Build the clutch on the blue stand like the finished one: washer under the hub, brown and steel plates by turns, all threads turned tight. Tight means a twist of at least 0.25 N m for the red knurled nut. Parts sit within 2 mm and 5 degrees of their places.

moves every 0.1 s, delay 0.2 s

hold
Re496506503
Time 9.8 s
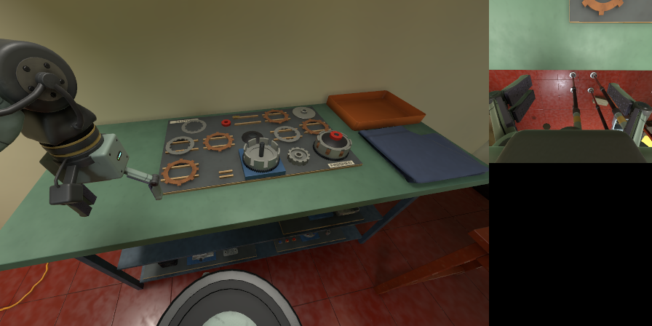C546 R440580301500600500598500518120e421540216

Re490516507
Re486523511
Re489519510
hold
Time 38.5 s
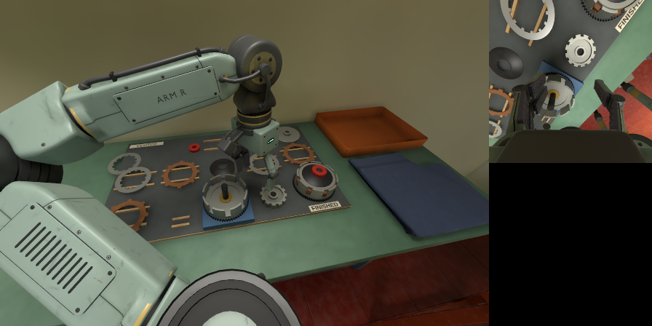C546 R510585323505600495565493425083e427541290

R512527502502505501500e507525524
R504521501501502500500
R500512500
hold
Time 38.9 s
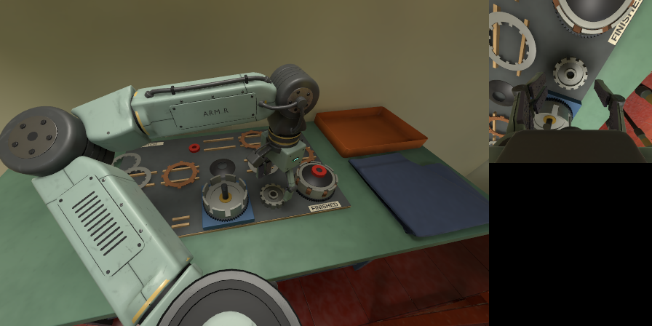C546 R521596325500600499555499416083e434546303

R500501500
hold
hold
R500503500
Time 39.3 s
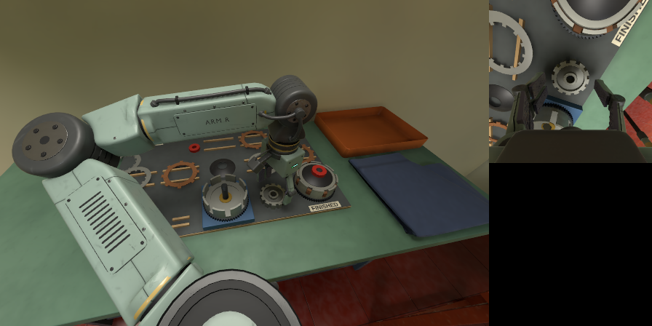C546 R521599325500600500554500416083e434548304

R500507500
R500510500
R500511500
R500509500
R499507500
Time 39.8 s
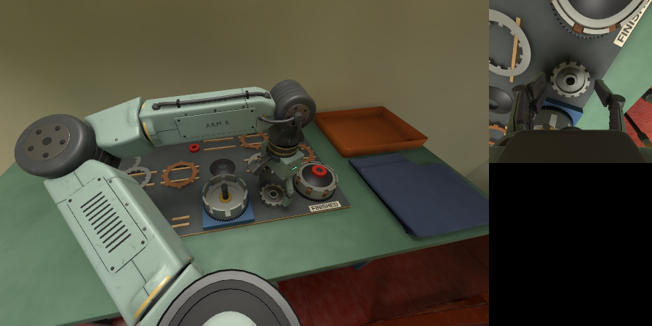C546 R521601325500600500554500416083e433549304

hold
R500501500
hold
R500500500500499500483
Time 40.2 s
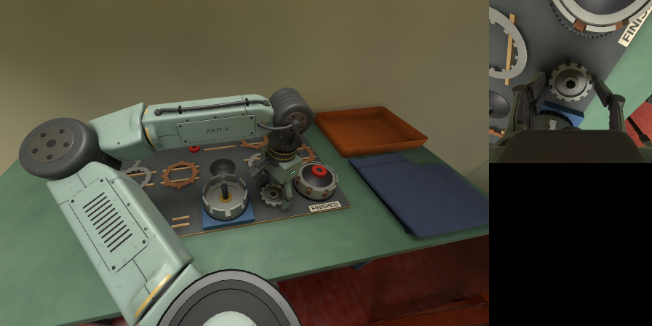C546 R521604325500600500554500416083e433551304

hold
R500500500500500500500
hold
hold
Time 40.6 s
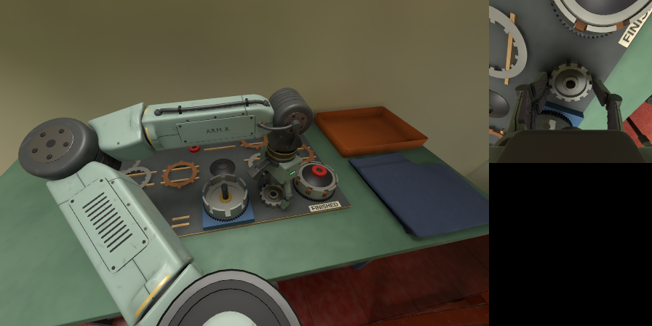C546 R521604325500600500555500417074e433550304

hold
hold
R500500500500500500490
R500497500
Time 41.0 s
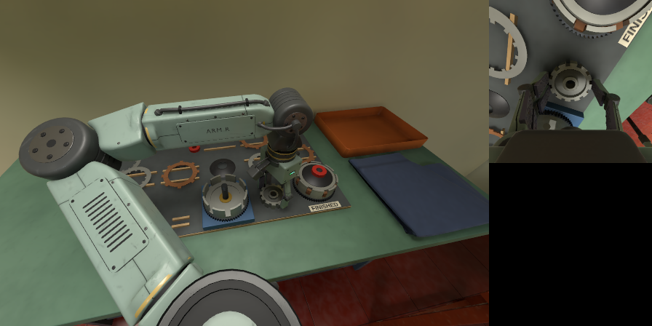C546 R521604325500600500555500416073e433551304

R500492500
R499483500
R497472500e501487494
R492463499e497485489
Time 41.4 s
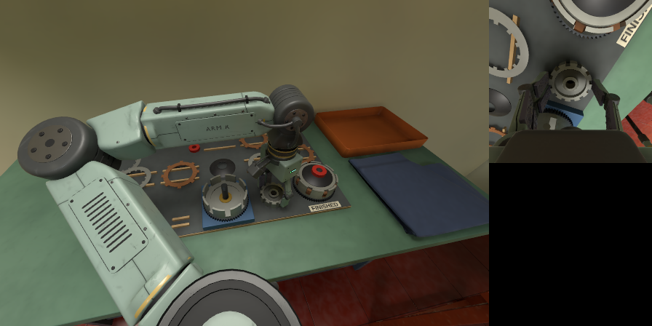C546 R521602325500600500555500416073e433550304

R484460497e493488485
R474464496e486494479
R464471494e480500472
R457480493e476506467
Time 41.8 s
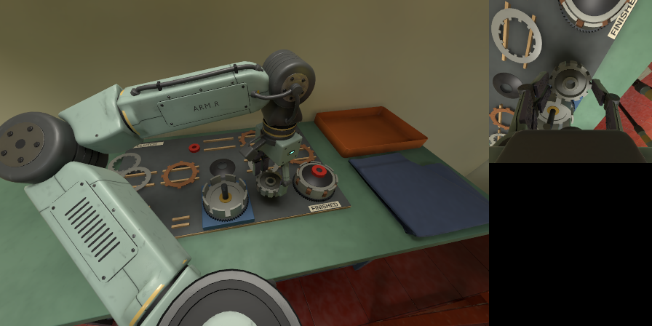C546 R516587324501600500555500416073e432545300

R453487493e475501456
R456494493e478500456
R463498493e484496458
R473502495e490495467
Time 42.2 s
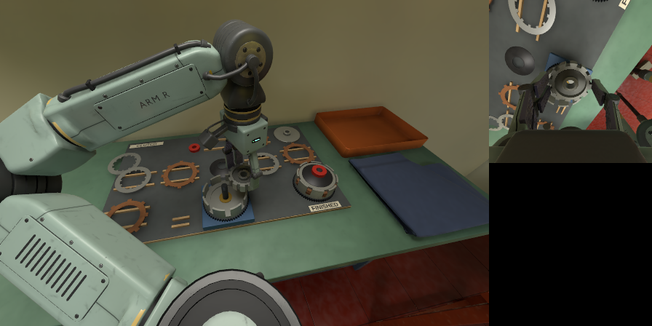C546 R498579321501600500555500416073e422546285

R485506498e495498481
R495507499
R499504500
hold
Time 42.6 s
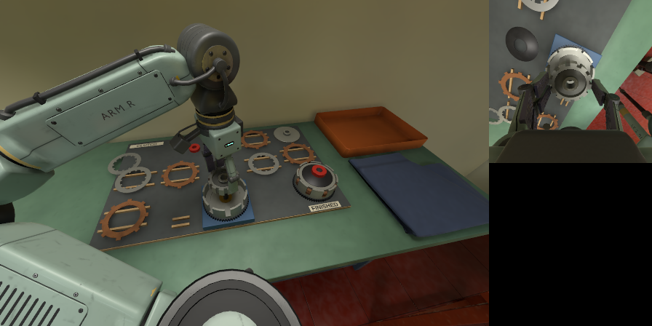C546 R488580320500600500555500416073e416545271

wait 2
R500501500
R500502500
R500504500
R500505500
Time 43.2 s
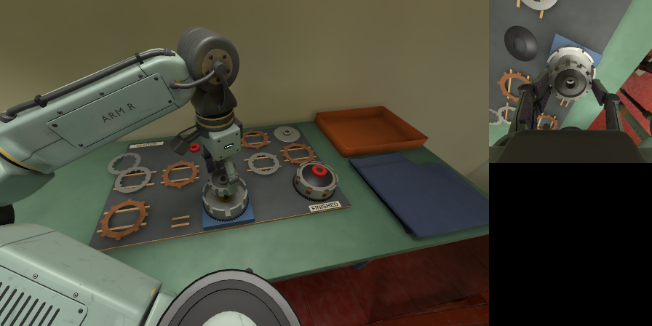C546 R488581319500600500555500416073e416546271

R500506500
R500505500
R500505500
R500505500
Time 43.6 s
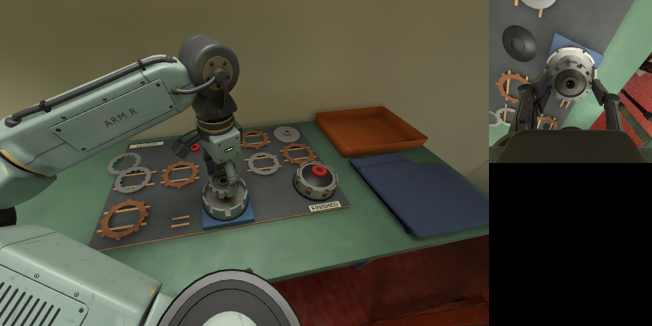C546 R488583320500600500555500416073e416547271

R500506500
R500505500
R500505500
R500505500
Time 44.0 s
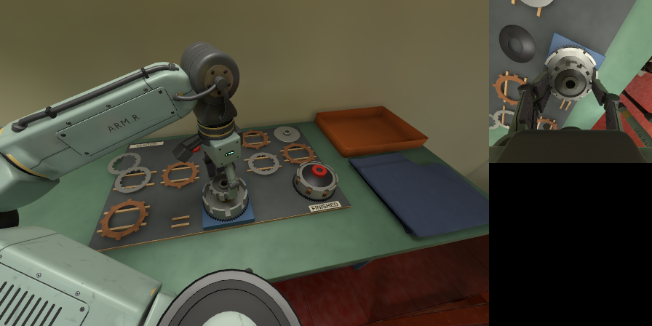C546 R488586320500600500555500416073e415548271

R500505500
R500505500
R500505500
R500505500
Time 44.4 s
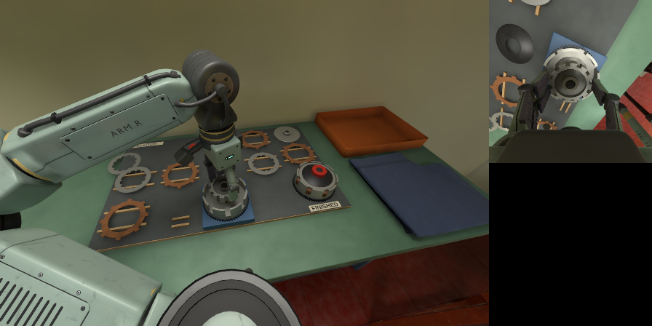C546 R488588320500600500555500416073e415549271

R500505500
R500505500
R500505500
R500506500e500500499
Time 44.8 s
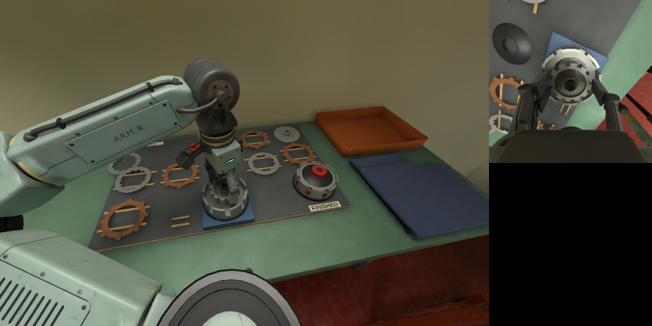C546 R488590320500600500555500416073e415551272

R500506500e500499499
R500505500
R500505500
R500505500
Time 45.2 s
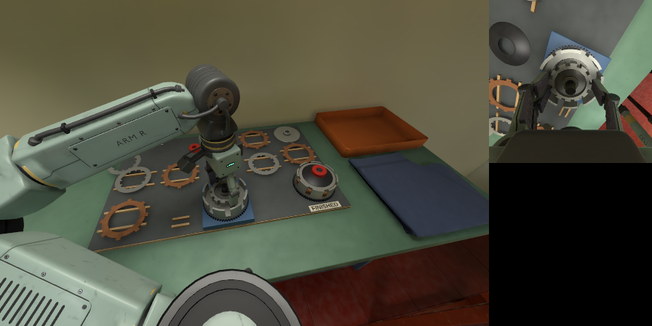C546 R488593320500600500555500416073e414551271

R500503500
hold
hold
R500500500500500500510
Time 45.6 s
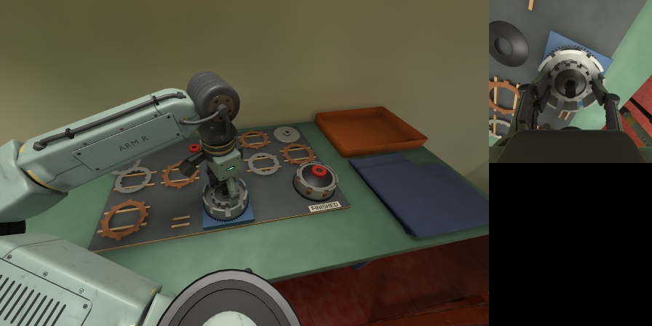C546 R488595320500600500555500416073e414553271

R500500500500500500504
hold
hold
R500499500
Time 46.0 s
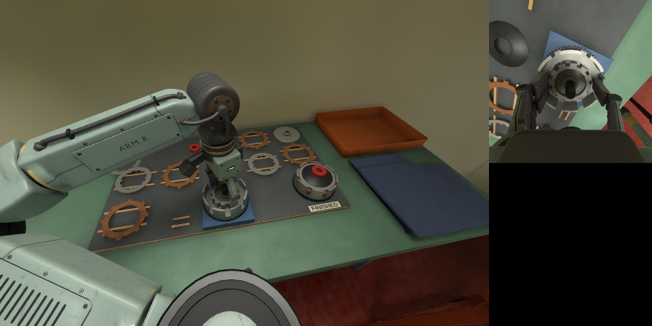C546 R488595320500600500555500416077e414553271

R500494500
R500488500500500500539
R498478499
R494472499
R484477497e499490482
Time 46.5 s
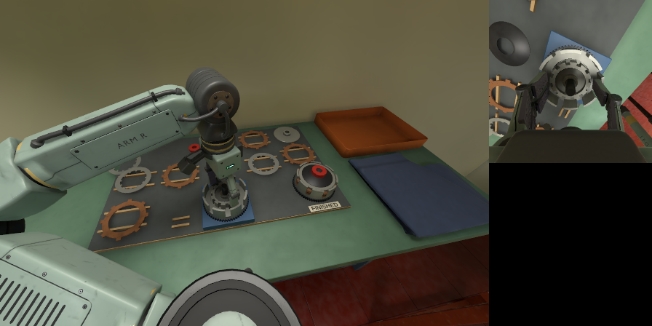C546 R488593320500600500555500416079e414552271

R472487495e496489465
R460494493e493497456
R452500492e494500451
R449506492e497499447
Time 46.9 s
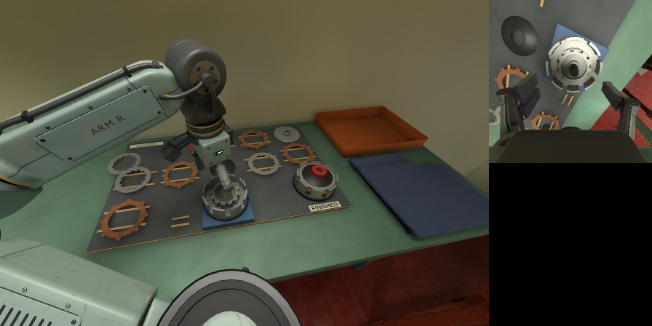C546 R482584318500600500555500416110e414547264

R448510491e499502450
R449512491e502502455
R450515492e504502460
R450516492e502510467
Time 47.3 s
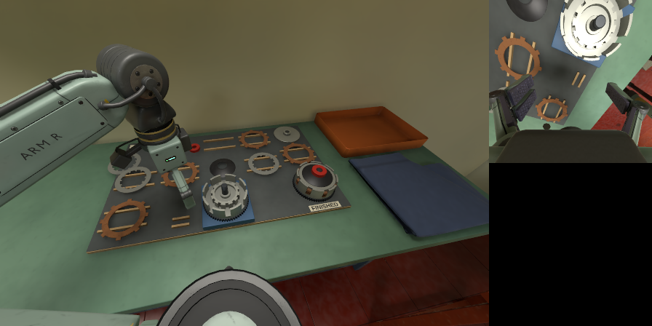C546 R460585315501600500555499416116e412548242

R451516492e503508471
R451516491e506502473
R454516492e504505478
R463518494e501511486
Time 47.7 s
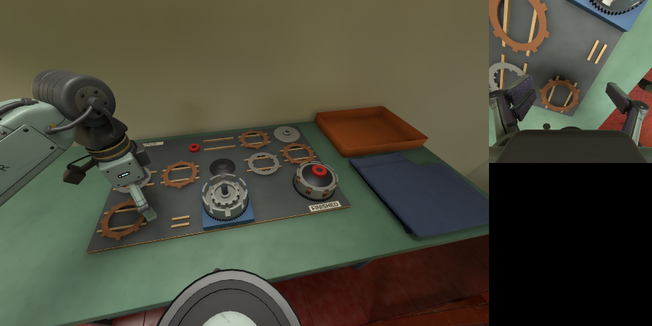C546 R440592311501600500555499416116e413551227

R475519497
R488517499
R497514499
R501508500
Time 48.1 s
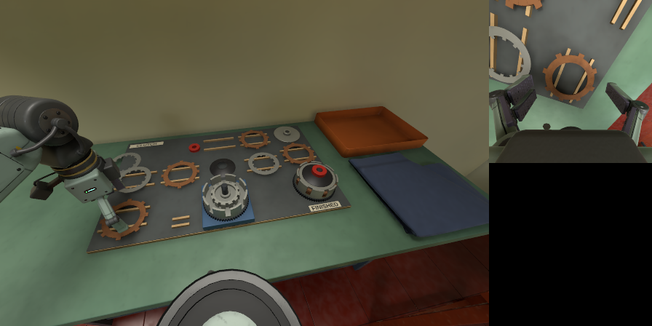C546 R424599309501600500555499416116e414555220

R500503500
hold
R500500500
hold
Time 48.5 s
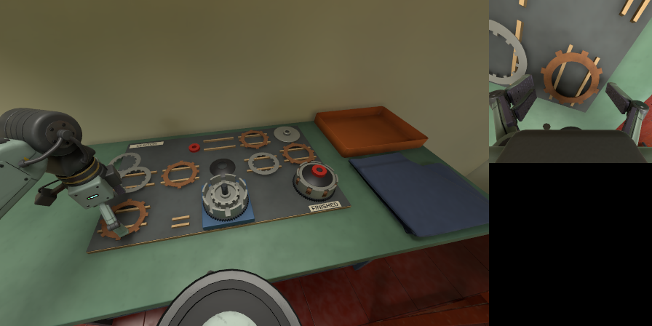C546 R423603308500600500555500416116e413557220

hold
R500503500
R500507500
R499510500
R499511500
R500510500
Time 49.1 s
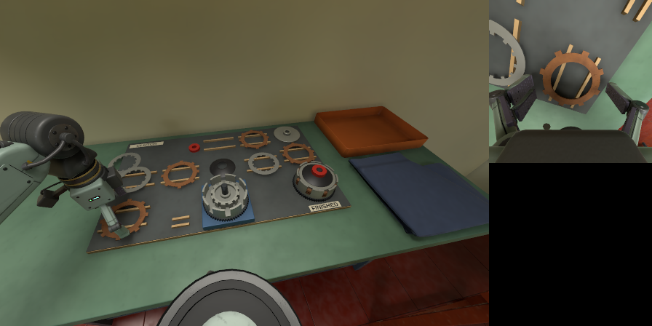C546 R423605308500600500555500416116e413558220

R500507500
hold
hold
R500500500500500501484
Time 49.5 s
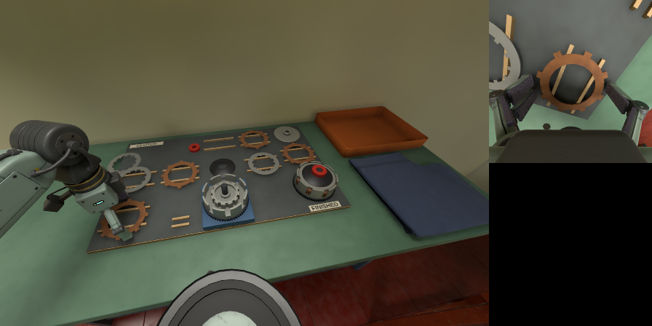C546 R422609309501600500555500416116e413560220

Re501496499
hold
hold
hold
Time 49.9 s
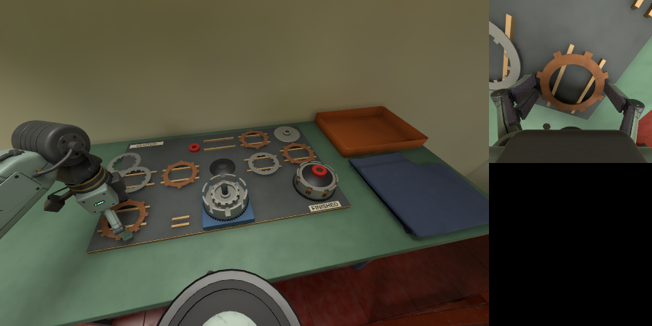C546 R422609309500600500555500416108e413560220

hold
R500499500500500499493
R500494500500500499504
R502487500
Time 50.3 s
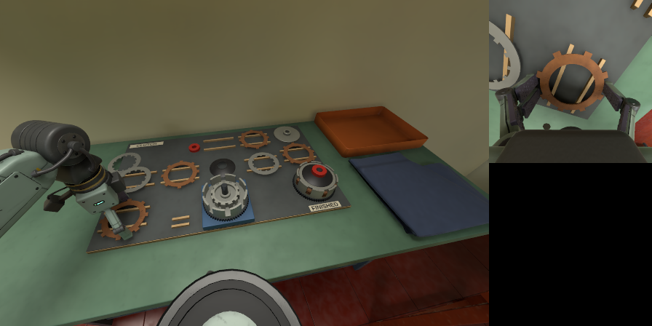C546 R422609309500600500555500416106e413559220

R510480502
R520476504e502482508
R533478506e502479512
R544480508e501480517
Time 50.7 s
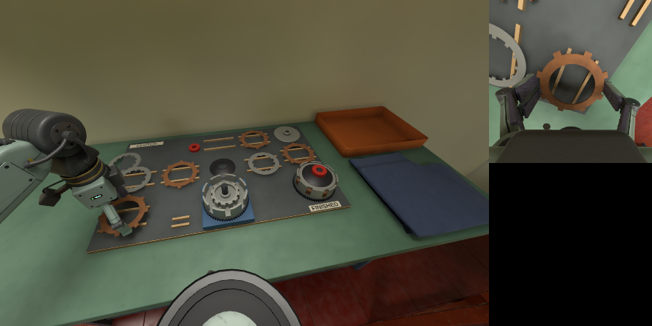C546 R425602309500600500555500416106e413557220

R551482509e501480523
R552482509e502479525
R553481509e503477528
R554481510e504478532
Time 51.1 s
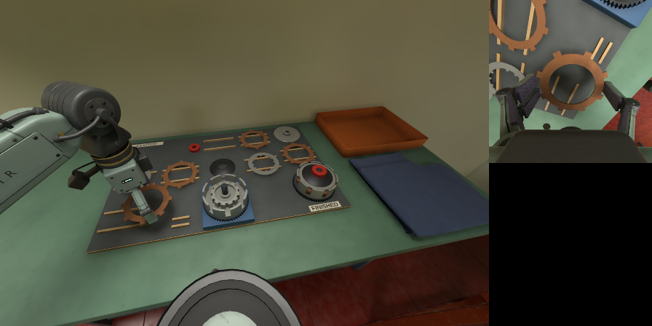C546 R444594312500600500555500416106e414548227

R554484510e500489541
R553488510e501494546
R553492510e501499551
R550497509e505497549
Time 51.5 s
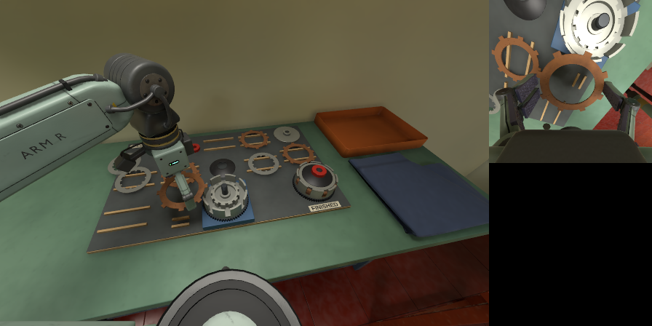C546 R466587316500600500555500416106e415540241

R540505507e504502542
R528512505e502509533
R515515503e499513520
R505515501
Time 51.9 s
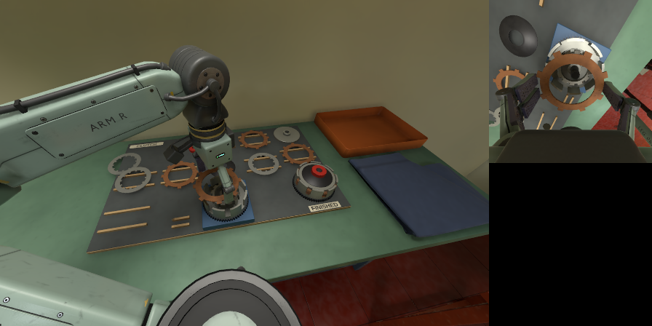C546 R485587319500600500555500416106e417539261

R500509500
hold
R500500500
hold
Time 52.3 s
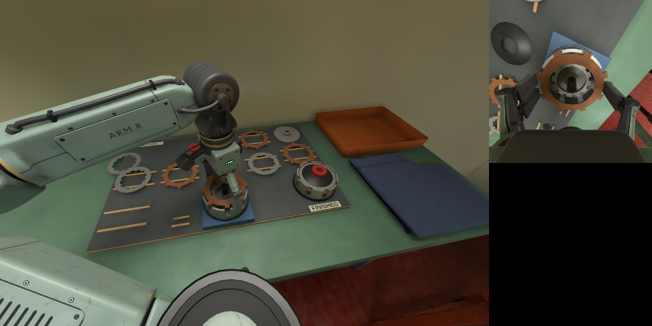C546 R488592320500600500555500416106e416543266

hold
R500503500
R500505499
R500505499
R500504500500500500510
R500503500500500500508
hold
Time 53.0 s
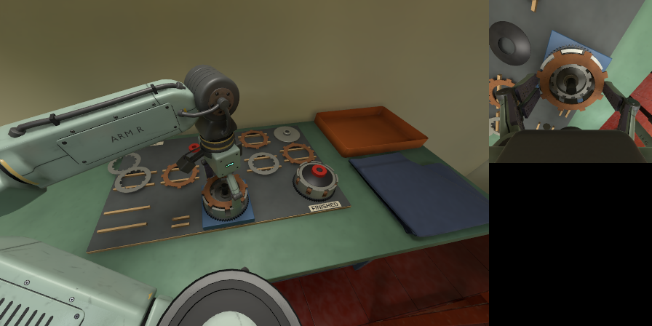C546 R488593320500600500555500416106e416543266

hold
hold
hold
hold
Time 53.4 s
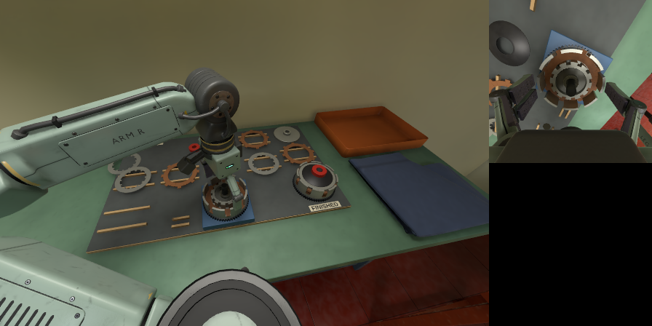C546 R488594320500600500555500416114e416544266

hold
R500494500
R499487501500500500496
R493481502
R484480504e500496491
R471486509e495504486
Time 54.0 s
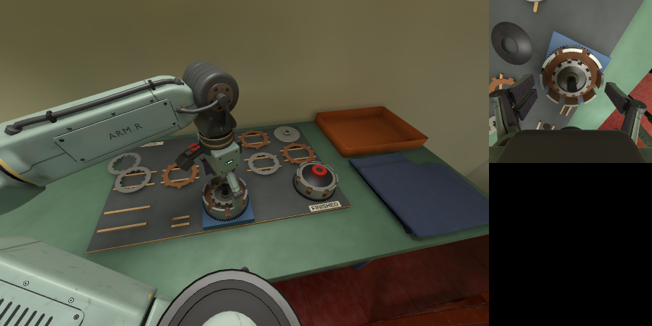C546 R487590320500600500555500416112e416543266

R459494512e492512484
R451502514e490518482
R449505514e492517483
R448508515e496507482
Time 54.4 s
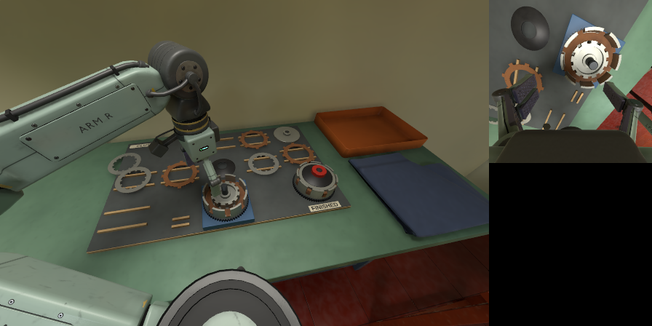C546 R474586324501600500555499416110e414545261

R448510515e498499479
R446511515e498502485
R447511515e496511492
R447512515e496513497
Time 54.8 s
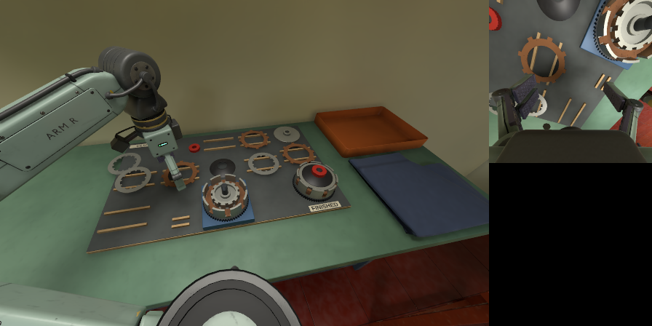C546 R452589330501600499555499416110e412549253

R448512515e498508499
R450511515e501496498
R453511514e502493500
R462513511e500500502
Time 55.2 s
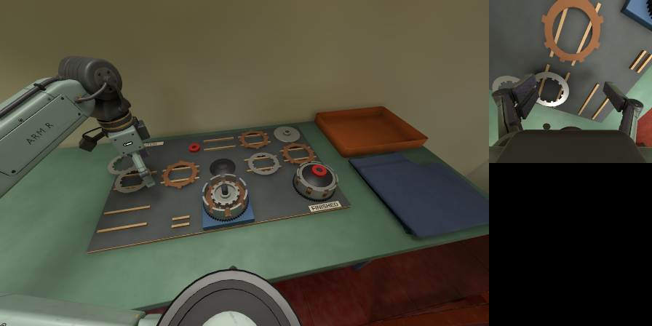C546 R430594336501600499555499416110e410553251

R473516508
R487517505
R496515502
R500509500
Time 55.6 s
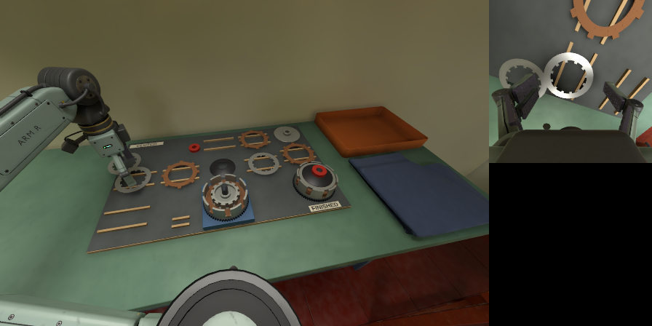C546 R415600340501600499555499416110e410554252

hold
hold
hold
R500503500
R500507500
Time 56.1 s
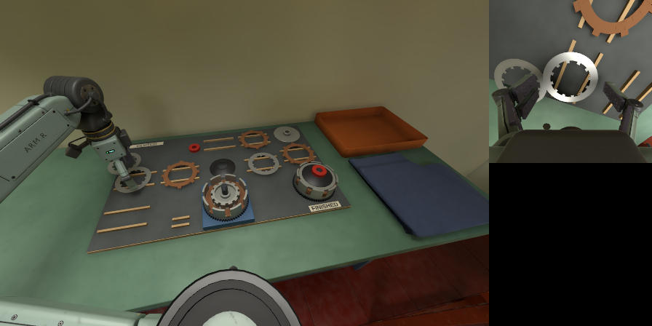C546 R415603341500600500555500416110e409556252

R500510500
R501511500
R501509500
R500506500
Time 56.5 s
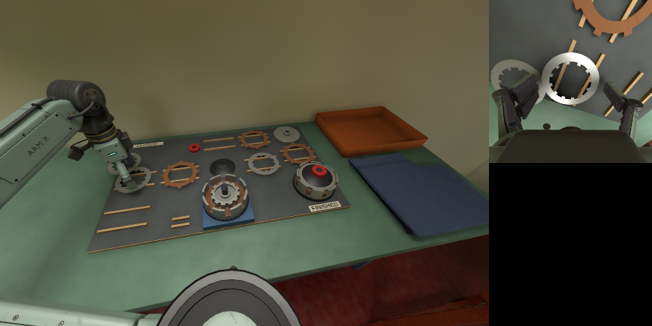C546 R415606341500600500555500416110e409558252

hold
hold
R500500500500500500486
hold
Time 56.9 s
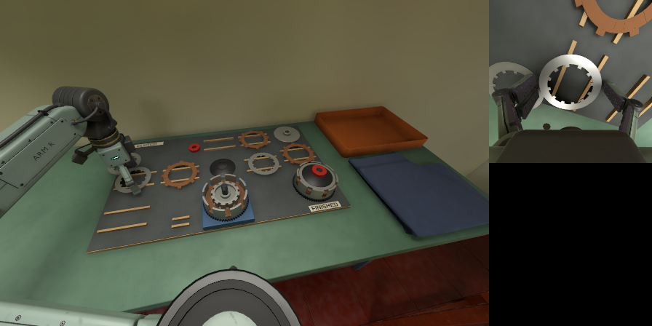C546 R415608341500600500555500416110e409559251

hold
hold
hold
hold
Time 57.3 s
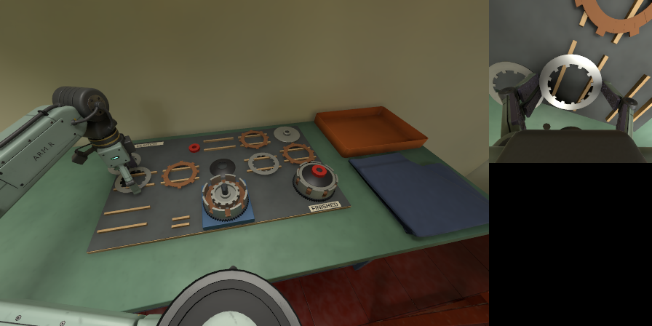C546 R415608341500600500555500416102e409559251

R500500500500500500493
R500494500500500500504e501494500
R501488499e502490500
R508481497e503488499
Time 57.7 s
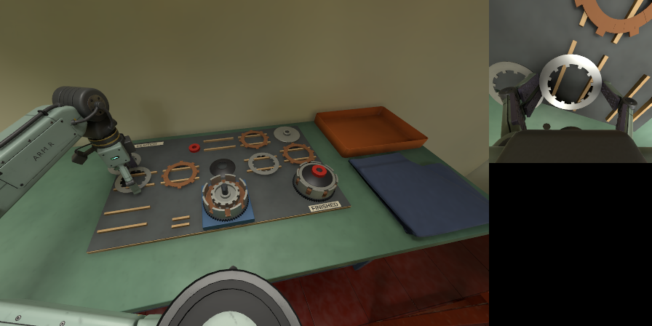C546 R415608341500600500555500416102e409559251

R518478495e503488498
R531479492e503487496
R543482488e503488495
R549485486e504487496
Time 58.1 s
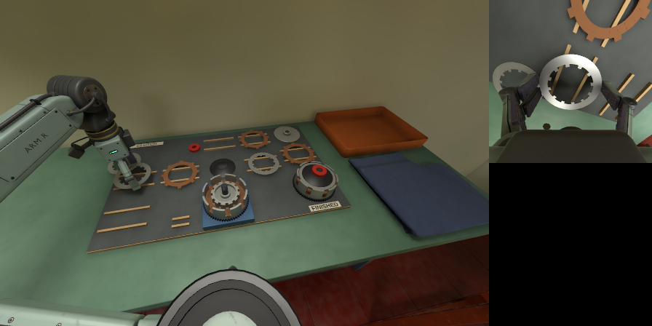C546 R419601339500600500555500416102e410555251

R552484485e505486499
R551484486e505485502
R551484486e505485504
R550484486e506484506
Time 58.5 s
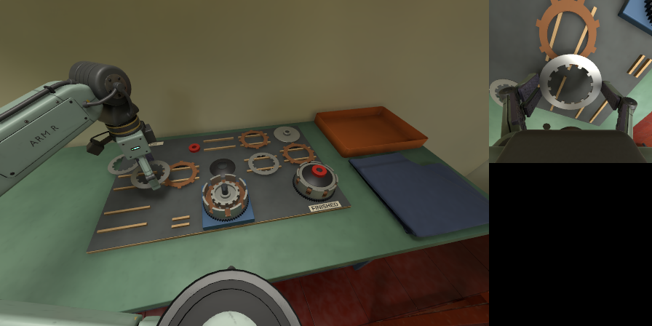C546 R438594334499600500555501416102e412548249

R552485486e508483509
R552487486e509482511
R553490485e506491519
R553494485e503499526
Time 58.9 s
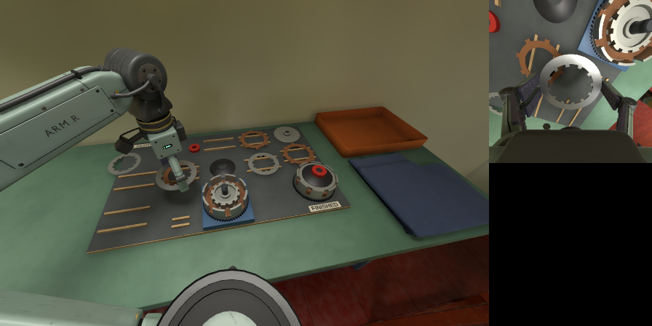C546 R459588328499600500555501416102e414542251

R549498486e504499527
R539505489e503503525
R527512493e499512523
R514516497500501499500e497514516
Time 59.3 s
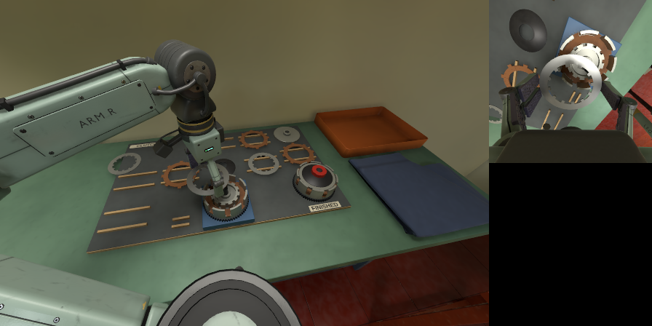C546 R481585322499600500555501416102e417538260

R505514499
R501508500
hold
hold
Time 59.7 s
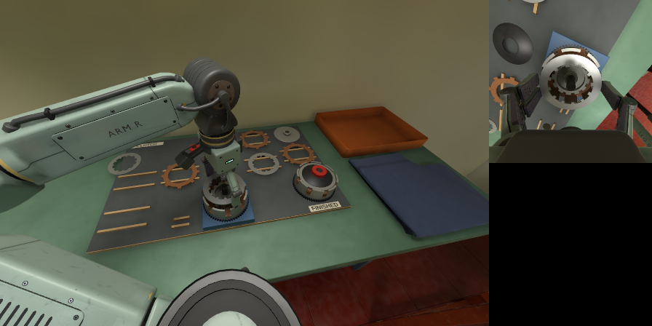C546 R488591320500600500554500416102e416543266

hold
R501502500
R501505500
R501506500
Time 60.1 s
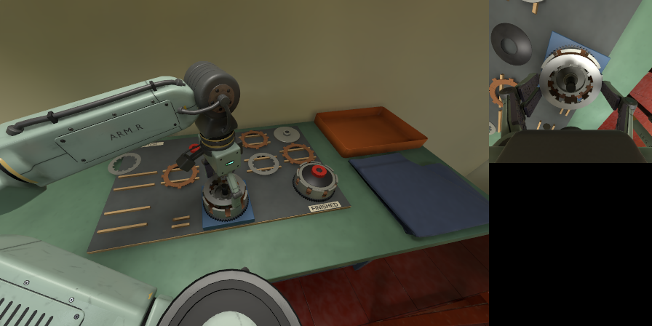C546 R488592320500600500554500416102e416543266

R500504500500500500510
R500502501500500500508
hold
hold
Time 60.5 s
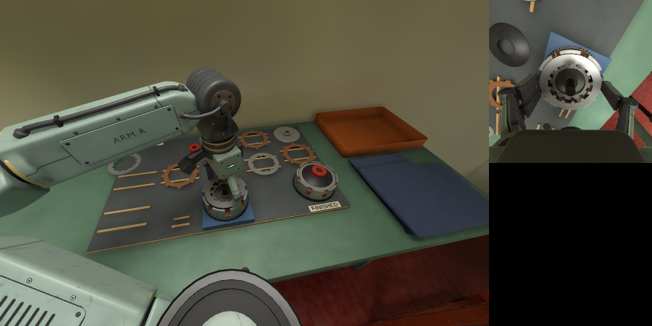C546 R488594320500600500554500416106e416544267

hold
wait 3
R500495500
R499489500500500500506
R494483503
